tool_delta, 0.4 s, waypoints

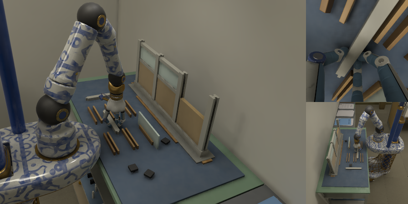R -108 792 1084, 0 100 0, 89 0 46, 11, tips 0 -27 146, 5 5 145, -5 5 145. Base. Camera 818, 5 51 86, 100 -9 0

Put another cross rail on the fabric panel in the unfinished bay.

R495506460500500500518t500532483i467479466m532480468 B500500500
